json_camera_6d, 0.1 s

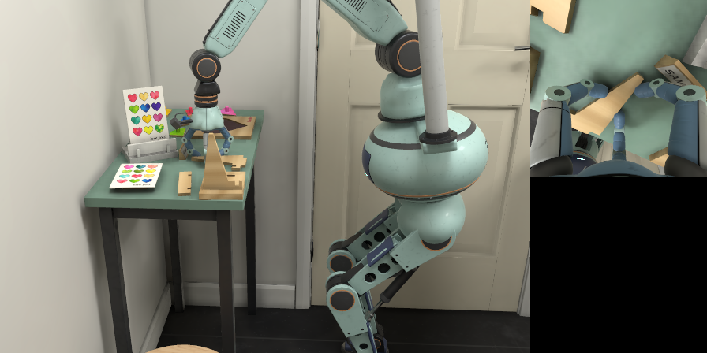R -151 -44 1596, 0 93 36, -8 -36 93, 43, tips 0 -25 134, 27 17 133, -27 17 133. Camera 586, -1 -92 -39
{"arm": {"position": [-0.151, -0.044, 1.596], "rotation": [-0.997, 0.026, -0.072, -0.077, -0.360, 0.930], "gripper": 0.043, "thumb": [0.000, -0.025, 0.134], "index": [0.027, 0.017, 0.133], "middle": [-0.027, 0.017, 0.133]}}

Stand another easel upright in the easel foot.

{"arm": {"position": [-0.152, -0.053, 1.592], "rotation": [-0.997, 0.024, -0.078, -0.081, -0.367, 0.927], "gripper": 0.028, "thumb": [0.000, -0.021, 0.132], "index": [0.027, 0.015, 0.133], "middle": [-0.027, 0.016, 0.133]}}
